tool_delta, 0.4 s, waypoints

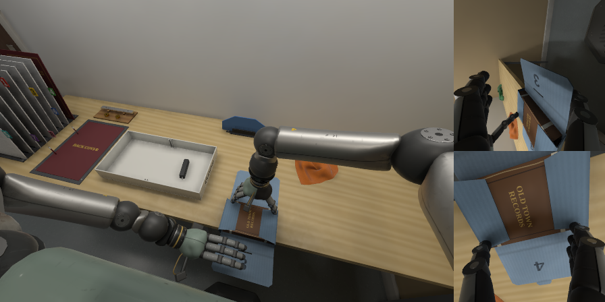R 100 651 315, 0 100 0, -91 0 42, 126, tips 0 -76 145, 23 74 147, 0 74 147, -23 74 147. L 1 634 133, 86 47 -23, -45 88 12, 126, tips 0 77 144, 23 -74 147, 0 -74 146, -23 -74 147. Base. Camera 698, 0 76 66, 100 0 0

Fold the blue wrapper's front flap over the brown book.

R501499505500500500499t500502501i500498501m500500501 L475446470504500500500t500498501i500501500m500500500r500500500 B500500500
